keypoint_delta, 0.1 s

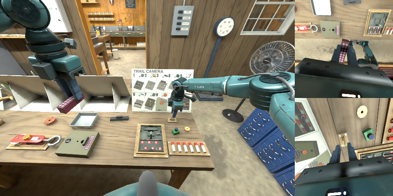R 162 469 456, -1 100 1, -1 1 -100, 22. L -237 194 272, -2 100 2, 97 2 -24, 21. Base. Head 0 37. Camera 1397, 0 61 80, 100 0 0

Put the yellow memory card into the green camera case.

R501510501500500500499500500 L500500500489500503511500498 B500500500 E501500
